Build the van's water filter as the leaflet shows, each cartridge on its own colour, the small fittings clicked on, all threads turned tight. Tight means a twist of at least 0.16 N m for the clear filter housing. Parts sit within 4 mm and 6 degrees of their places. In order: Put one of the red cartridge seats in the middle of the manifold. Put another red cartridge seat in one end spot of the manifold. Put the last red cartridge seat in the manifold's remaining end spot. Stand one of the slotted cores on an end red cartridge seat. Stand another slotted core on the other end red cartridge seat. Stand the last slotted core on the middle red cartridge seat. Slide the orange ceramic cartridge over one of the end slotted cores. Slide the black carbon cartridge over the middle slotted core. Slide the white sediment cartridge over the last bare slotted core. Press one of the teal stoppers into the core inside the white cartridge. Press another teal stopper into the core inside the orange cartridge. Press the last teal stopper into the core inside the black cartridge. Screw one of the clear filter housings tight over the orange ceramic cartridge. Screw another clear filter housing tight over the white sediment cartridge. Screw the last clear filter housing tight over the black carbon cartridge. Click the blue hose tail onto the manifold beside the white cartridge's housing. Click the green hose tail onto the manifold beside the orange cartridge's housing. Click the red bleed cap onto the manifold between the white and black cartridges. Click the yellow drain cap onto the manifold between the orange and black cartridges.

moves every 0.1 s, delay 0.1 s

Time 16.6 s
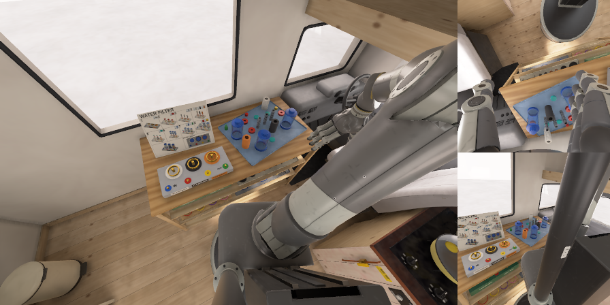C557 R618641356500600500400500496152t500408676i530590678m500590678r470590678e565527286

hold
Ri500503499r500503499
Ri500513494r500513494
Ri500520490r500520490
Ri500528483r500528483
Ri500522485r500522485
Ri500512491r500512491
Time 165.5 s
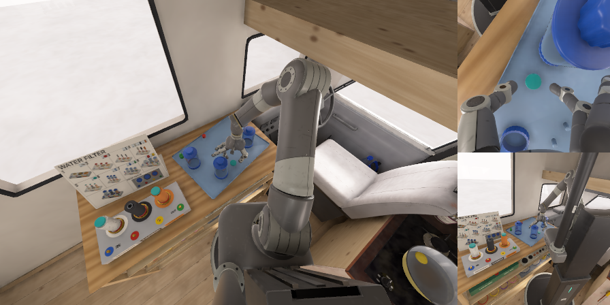C557 R506705372494598480404500530064t500455676i530625657m500542678r470624657e545558339

R500506499t500505500m500495500
R500512499
R500516500m500495500
R500517500t500505500m500495500
R500516500t500505500m500495500
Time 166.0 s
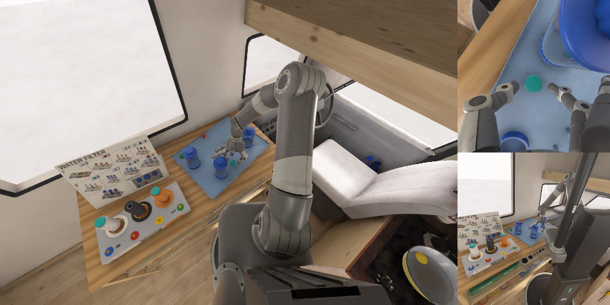C557 R506710372494598480404500529055t500459676i530625657m500538678r470624657e545561341

R500512500m500495500
R500507500t500505500m500495500
R500504500t500505500m500495500
Rt500505500m500495500
Rt500505500m500495500
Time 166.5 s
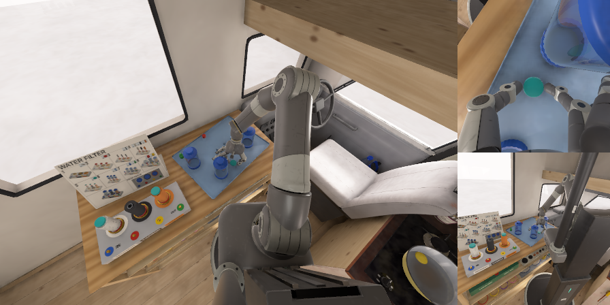C557 R506715372494598480404500530041t500466676i530625657m500530678r470624657e544565344

Rt500500501m500499500
R500498500t500504499i500498502m500492498r500498502
R500491500t500509497i500494505m500484495r500494505
R500482499t500514496i500493506m500479493r500493506
R500477499i500493506r500492506
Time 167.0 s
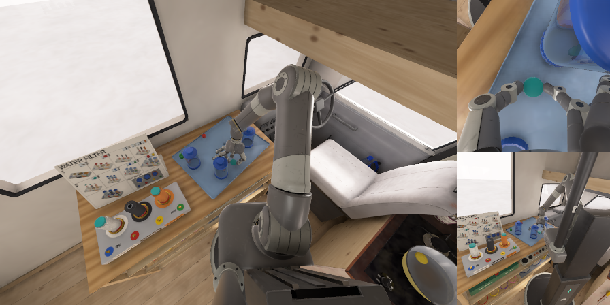C557 R506712372494598480404500530037t500468676i530621660m500528678r470621660e544563343

R501477500t500514496i500492506m500479493r500492506
R500485500i500492506r500492506
Ri500492506r500492505
Ri500492505r500492505
Ri500495503r500492505
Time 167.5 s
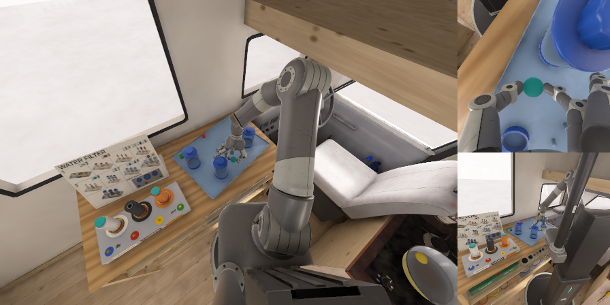C557 R506705372494598480404500530036t500468676i530610669m500528678r470609669e545557339

R501498500r500492505
R501489500i500496502r500492504
R500477500i500495503r500493503
R497462498
R493450496i500496502r500496502
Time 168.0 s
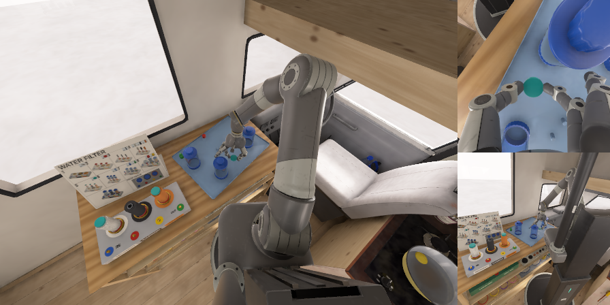C557 R506697372494598480404500530036t500468676i530603673m500528678r470597675e546554336

R486445491
R478446486
R468453480i500498501
R459462475
R453473471
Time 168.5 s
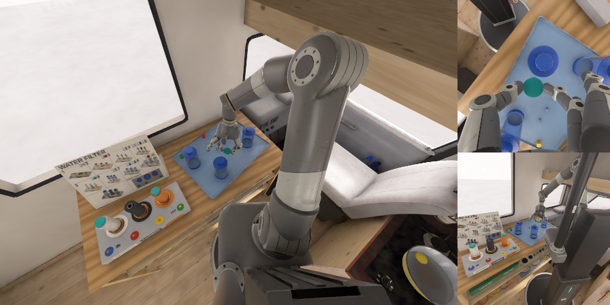C557 R493669364494598481405500530036t500468676i530599675m500528678r470594677e542538319

R450482469e483492488
R448490467499499500500e482496494
R448496467e479499498
R447500467e477502502
R447503467500499501500e476505504
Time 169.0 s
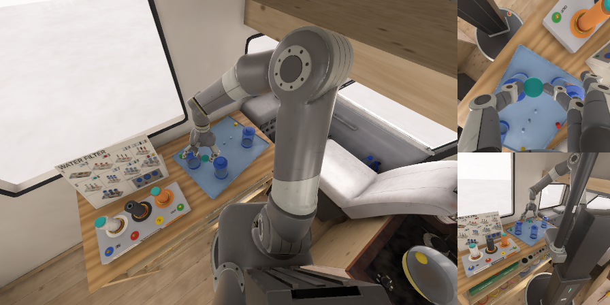C557 R465662347495598480404501529036t500468676i530598675m500528678r470594677e531533312

R447504467
R448504467
R447504467500499500500
R448504467
R448504467500499501500
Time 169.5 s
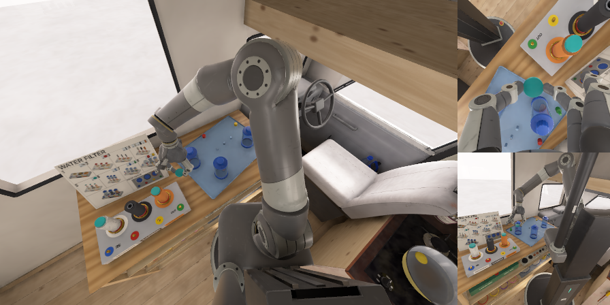C557 R435665328496598480404501527036t500468676i530598675m500528678r470594677e515537314

R448504467
R448504467
R448505467
R448505467500499501500
R448506468
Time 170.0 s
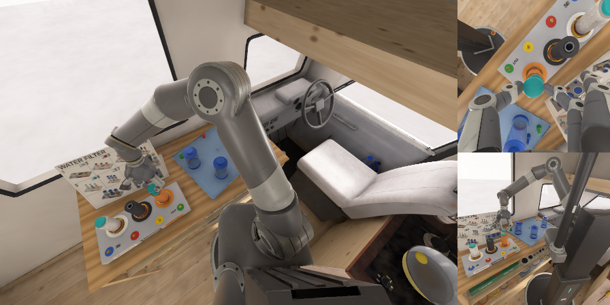C557 R406667309496598480403501526036t500468676i530598675m500528678r470594677e494545314

R451508470
R456509473
R469510481
R482510489
R493506496
